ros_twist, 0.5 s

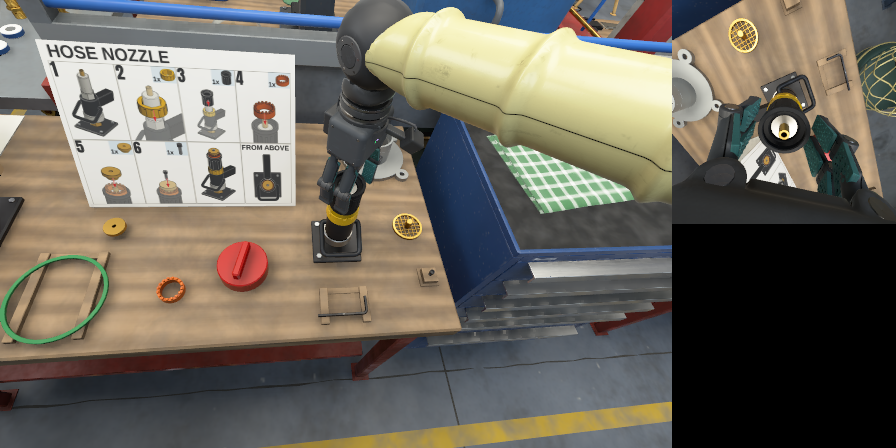R 718 -431 191, 1 -1 -100, -66 75 -1, 68. Camera 402 -285 599, 50 -22 -84, -24 -96 11

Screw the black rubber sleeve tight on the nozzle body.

twist: {linear: {x: 0.000, y: 0.000, z: -0.001}, angular: {x: -0.01, y: 0.02, z: 2.02}}
gripper: {position: 0.068}
